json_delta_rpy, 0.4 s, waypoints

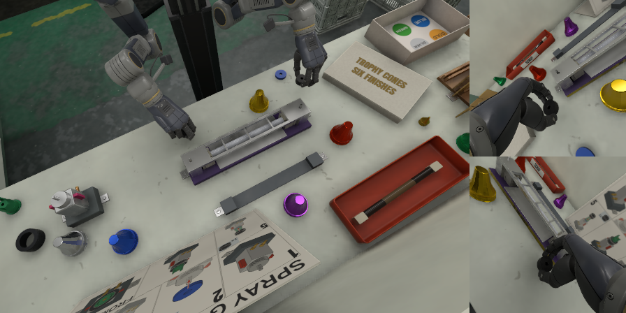R 375 -137 63, 0 0 -100, 82 57 0, 29, tips 15 24 124, 24 67 125, 6 68 125, -9 40 62, -21 39 56. L 328 273 86, 1 0 -100, -99 -17 -1, 29, tips 15 -24 124, 24 -67 125, 6 -68 125, -10 -40 63, -21 -39 57. Base. Camera 785 -64 697, -40 7 -92, 30 95 -5

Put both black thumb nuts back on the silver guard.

{"right": {"position": {"x": 23.2, "y": 0.3, "z": 56.9}, "rotation": {"roll": 0.3, "pitch": 0.1, "yaw": 1.9}, "grip": 0.15, "thumb": {"thumb_x": 1.0, "thumb_y": 15.8, "thumb_z": -3.9}, "index": {"index_x": -1.0, "index_y": -7.4, "index_z": -2.0}, "middle": {"middle_x": -0.1, "middle_y": -8.0, "middle_z": -2.3}, "ring": {"ring_x": -0.7, "ring_y": 0.4, "ring_z": -4.2}, "little": {"little_x": 0.1, "little_y": 0.0, "little_z": -2.8}}, "left": {"position": {"x": 29.7, "y": -13.2, "z": 38.1}, "rotation": {"roll": -0.4, "pitch": 0.1, "yaw": -11.3}, "grip": 0.14, "thumb": {"thumb_x": 2.0, "thumb_y": -19.0, "thumb_z": -5.0}, "index": {"index_x": -1.2, "index_y": 8.6, "index_z": -2.1}, "middle": {"middle_x": 0.0, "middle_y": 9.5, "middle_z": -3.0}, "ring": {"ring_x": 0.0, "ring_y": 0.0, "ring_z": -3.6}, "little": {"little_x": 0.1, "little_y": -0.8, "little_z": -3.6}}}
